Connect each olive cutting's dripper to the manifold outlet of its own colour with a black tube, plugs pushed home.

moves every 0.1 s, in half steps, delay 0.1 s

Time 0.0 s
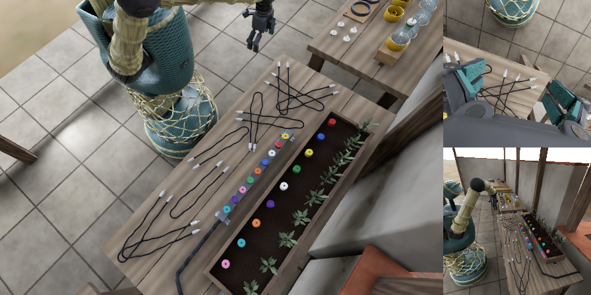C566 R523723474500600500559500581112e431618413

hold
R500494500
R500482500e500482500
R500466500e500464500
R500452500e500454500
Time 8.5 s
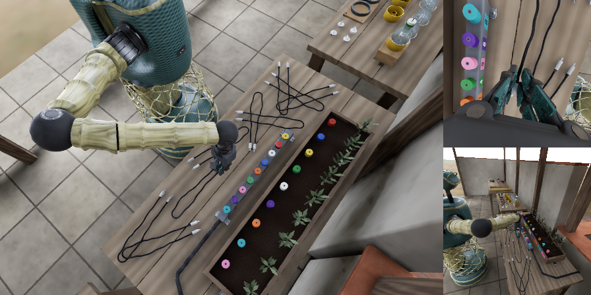C566 R480748337486596476430508571011e378649336

R504474488449492520500e578438539
R505476486450490518500e577446540
R507478487451488517500e574450541
R507480487452484515500e572460540
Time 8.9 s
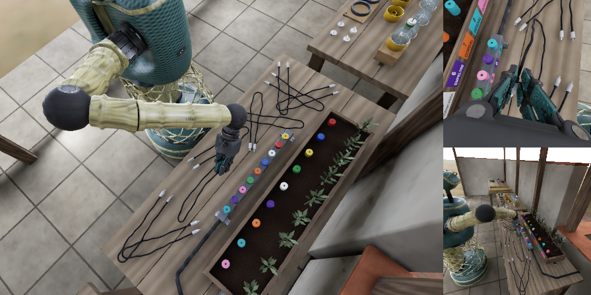C566 R481743334477579443425522562011e394637344

R507482487452480515500e570464540
R507482487452478515500e567470541
R507484487453476513500e564476538
R508486486456472513500e556478535
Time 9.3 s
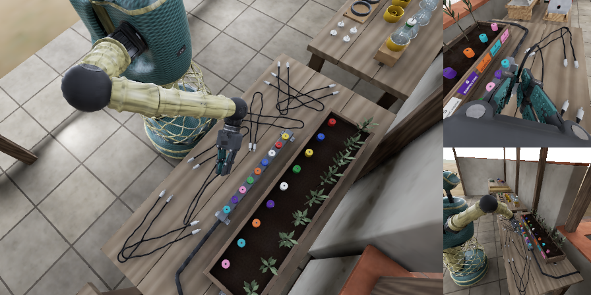C566 R482739331480551417414532540011e408631352

R509486487460470515500e553482533
R509488487461468516500e548486529
R510490485464464516500e541486529
R510492483467462518500e535486527
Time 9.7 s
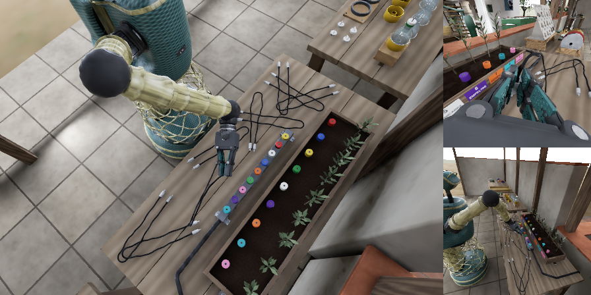C566 R484736328497523403405529509011e418627359

R511492481470464521500e529488525
R514496478474464523500e527488524
R513502475477464525500e525490523
R517512466482472522500e523502512
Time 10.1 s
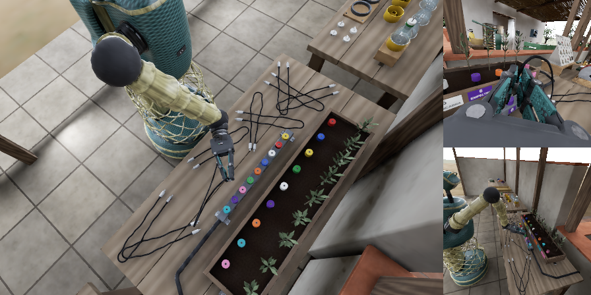C566 R487735323523503403403512478011e424625364

R520524458488480516500e523516499
R519532457494490508500e521526488
R513532465e517528483
R508526479e512524487
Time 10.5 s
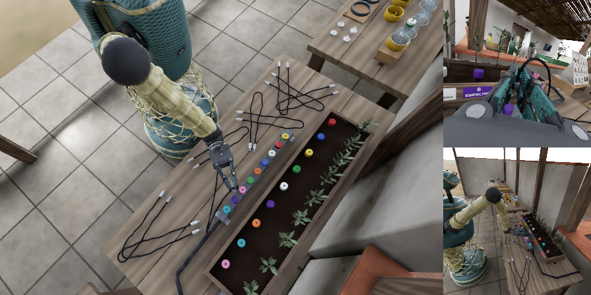C566 R491740314535498406406500465011e429630362

R505518486
R502508494e514504505
R501502496e520496517
Re524494522
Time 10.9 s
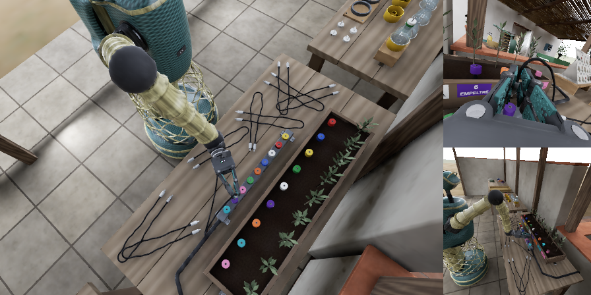C566 R492744311535498406406501465011e432631363

R502500501e522494521
Re515496513
hold
hold
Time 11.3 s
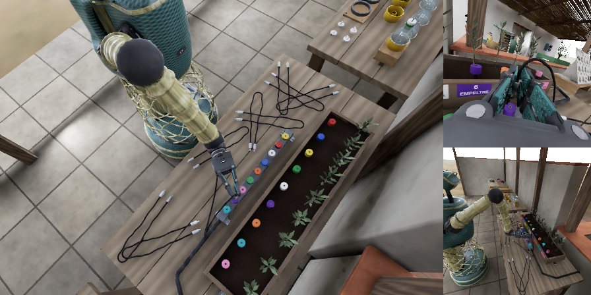C566 R492744311535498406406501465011e435630366

hold
R497504500
R494510501
R494518501
R496522499
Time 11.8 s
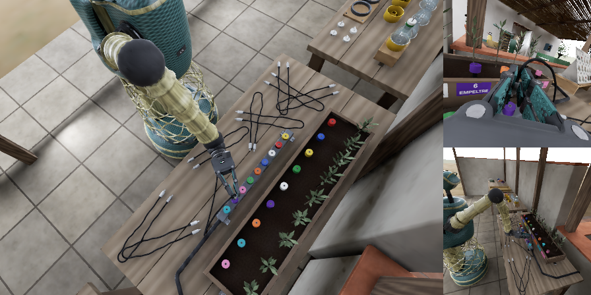C566 R491745311535498406406501465011e436632365

R497522500e520516500
R499518502e527512510
R500516503e532508518
R502514501e529506518
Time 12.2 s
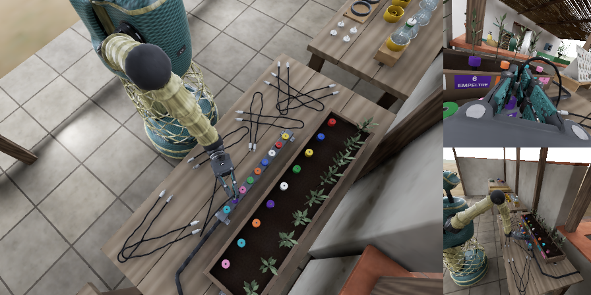C566 R490750311535498406406501465011e441635367

R500512500502500501500e517506510
R498514499
R498516499503500502500
R500516500
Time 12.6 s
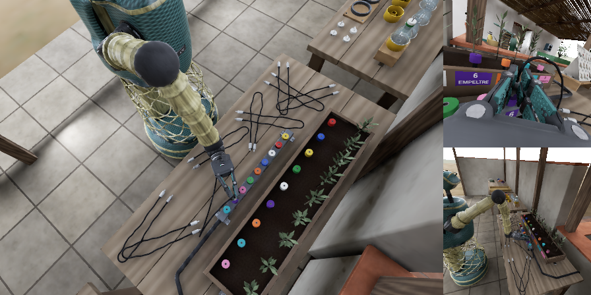C566 R491752311535498406406501465011e444636368

hold
hold
R500524497508500503500
R500532497509500504500
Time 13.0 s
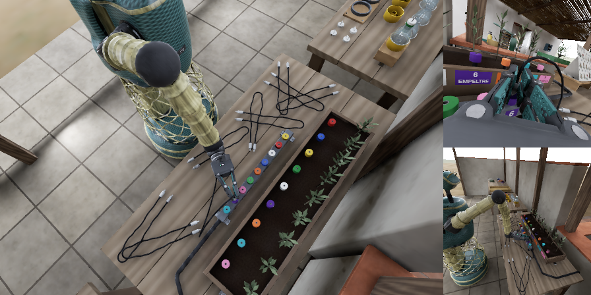C566 R491752311535498406406501465011e444636368

R500536497511500505500
R500540497513500507500
R500538497
R500528500508500503500
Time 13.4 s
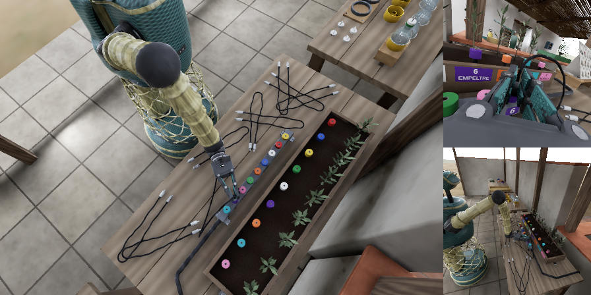C566 R491754311535500406406500465011e445637368

R500518500506500502500
R499510502502500501500
R499500502500500500500e495500497
R499494502498500499500
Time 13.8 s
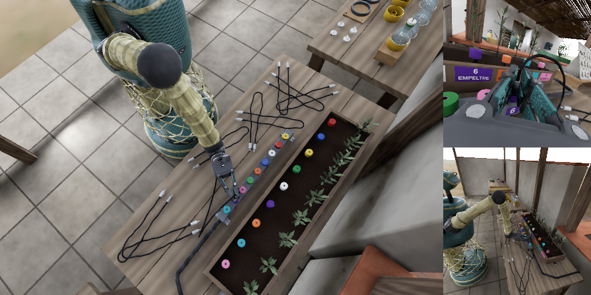C566 R491754311535499406406500465011e445637368

R499492502
hold
hold
R498492503497500500515
hold
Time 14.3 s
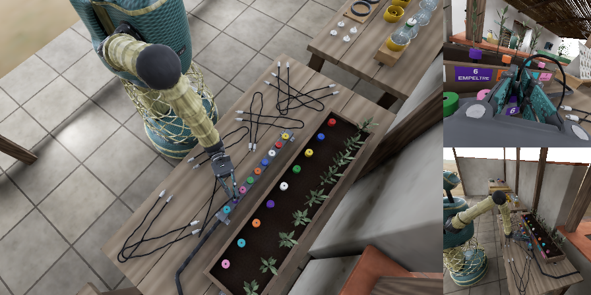C566 R491754311535499406406501465011e444637368

hold
hold
R499502504
R496500512
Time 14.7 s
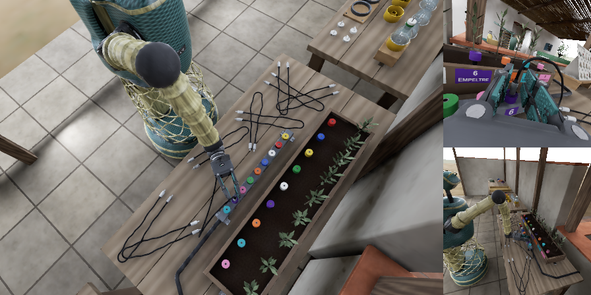C566 R490753311535498406406500465026e445636368

R492498529
R485498546
R476490564503504500500e533478550
R468474583503510500500e532464565
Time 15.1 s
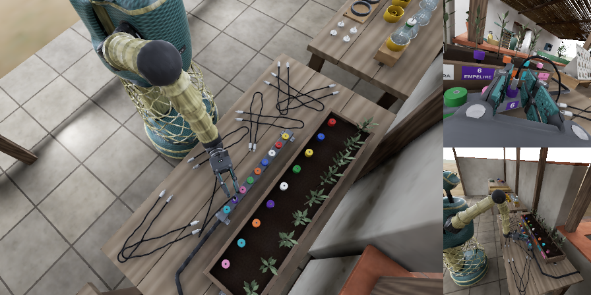C566 R487753319535499406406500465026e448634373

R471464578509524501500e499452546
R479472546523544502500e463450518
R486484520536556498500e442454495
R492488514543556494500e428462480
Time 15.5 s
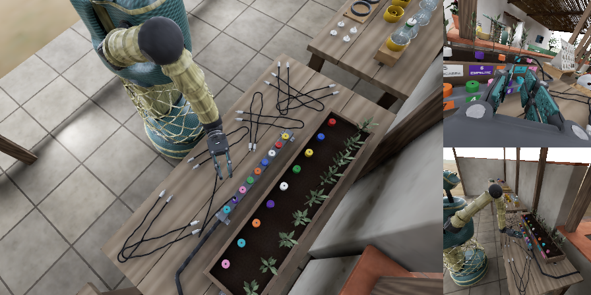C566 R482747332512511401401503488026e442624378

R494488515547554489500e420470467
R492490514549550483500e414482456
R495494511548548478500e411492449
R497494510546548474500e410502443
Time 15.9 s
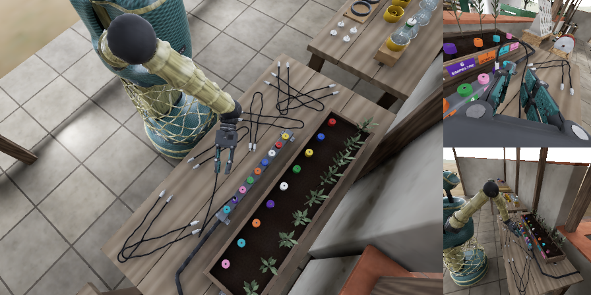C566 R480745335478544413405509528026e425620370

R496492512544548470500e410510443
R496490512542550469500e412516444
R496490512538552468500e418522446
R496490512535554471500e426524452
